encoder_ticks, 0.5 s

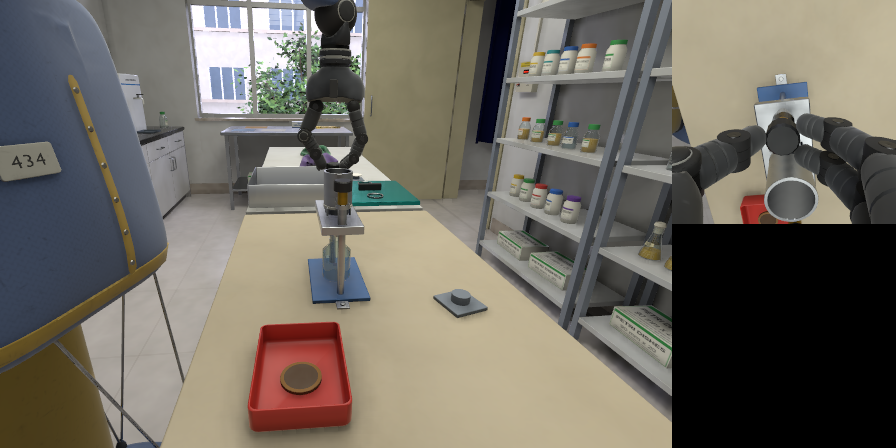R joints 153 -15 -117 109 -24 43 -145, 462 318 239, 1 0 -100, 99 17 1, 25, tips 0 -27 177, 15 20 178, -15 21 178. Torso joints 558. Base. Camera 626 -398 368, -20 92 -34, 97 22 2
3790,1877,711,3285,1771,2534,403,25,0,-27,177,15,20,178,-15,21,178,558,0,0,2048

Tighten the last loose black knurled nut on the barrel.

3721,1903,773,3276,1640,2521,932,5,0,0,166,15,2,171,-15,3,171,557,0,0,2048
